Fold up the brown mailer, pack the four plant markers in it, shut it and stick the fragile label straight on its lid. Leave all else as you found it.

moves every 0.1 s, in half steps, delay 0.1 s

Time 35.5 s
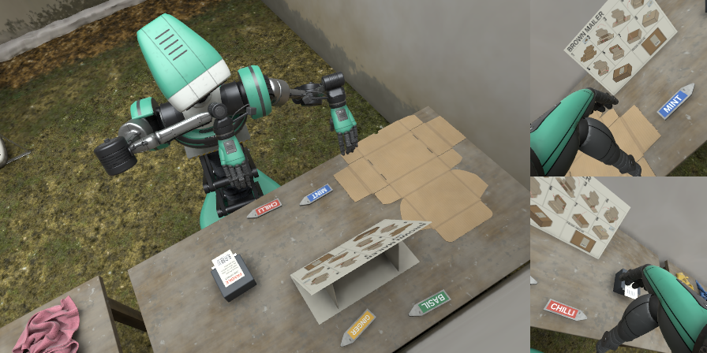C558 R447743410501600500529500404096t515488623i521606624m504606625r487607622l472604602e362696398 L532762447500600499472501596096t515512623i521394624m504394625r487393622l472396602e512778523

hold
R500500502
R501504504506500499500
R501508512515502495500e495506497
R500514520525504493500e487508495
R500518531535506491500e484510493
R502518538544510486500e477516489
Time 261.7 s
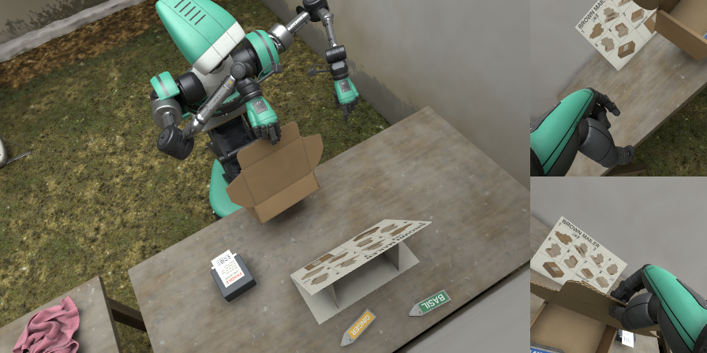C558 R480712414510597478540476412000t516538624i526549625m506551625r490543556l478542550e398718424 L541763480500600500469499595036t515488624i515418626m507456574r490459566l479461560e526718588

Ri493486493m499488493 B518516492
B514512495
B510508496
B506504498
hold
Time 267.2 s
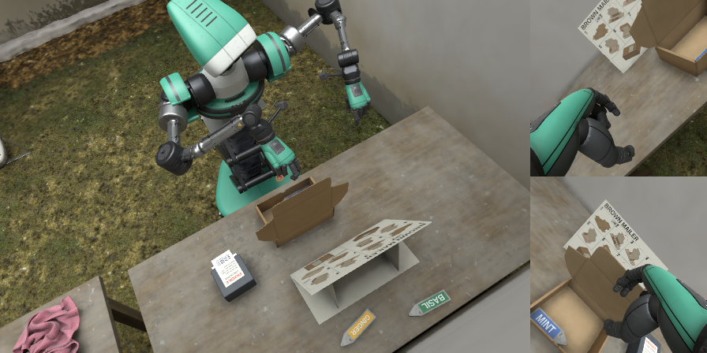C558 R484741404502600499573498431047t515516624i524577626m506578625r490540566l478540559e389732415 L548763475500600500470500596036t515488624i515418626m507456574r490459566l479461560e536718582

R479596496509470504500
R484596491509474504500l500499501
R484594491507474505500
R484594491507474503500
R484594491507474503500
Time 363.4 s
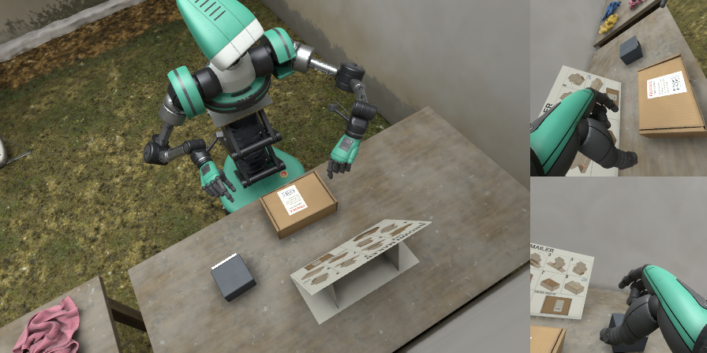C558 R436755393556568452508438422050t515503624i515591626m506544574r490540566l479539560e345788467 L528758415498600495563505578050t515498625i515409625m506456574r490460566l479461560e550746510

done
